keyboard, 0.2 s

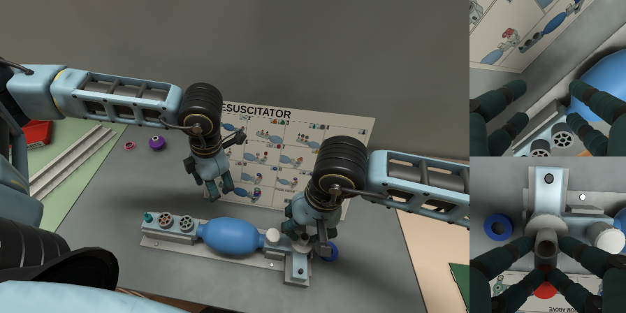R 147 476 191, 0 100 0, -99 0 11, 22, tips 19 -21 131, 19 18 130, -19 7 131, -19 -11 131. L -53 453 287, 0 100 0, 58 0 -82, 38, tips 18 27 131, 19 -27 131, -19 -27 131, -19 27 131. Base. Camera 585, 0 77 64, 100 0 0

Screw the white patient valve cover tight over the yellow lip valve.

R> a7 s2 q23 z11 thumb 0 -2 0 index 0 4 0 middle 0 13 -1 ring 0 -9 0
